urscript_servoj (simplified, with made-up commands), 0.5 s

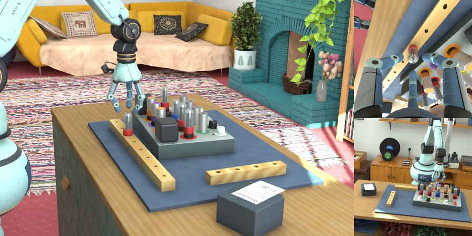R joints -14 22 113 -2 40 12, 433 111 137, 1 0 -100, 100 8 1, 47, tips 0 -31 147, 27 16 146, -27 16 147. Torso joints 311. Base. Camera -72 -1504 646, 37 88 -31, 92 -38 1
servoj([-0.2524, 0.3825, 1.9642, -0.0409, 0.7030, 0.2037])
rq_move(171)
set_thumb([0.000, -0.031, 0.147])
set_index([0.027, 0.016, 0.146])
set_middle([-0.027, 0.016, 0.147])
set_torso([0.311])
set_base([0.000, 0.000, 0.0000])

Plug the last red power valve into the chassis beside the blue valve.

servoj([-0.2508, 0.4532, 1.9827, -0.0457, 0.6127, 0.2090])
set_thumb([0.000, -0.032, 0.146])
set_middle([-0.028, 0.016, 0.147])
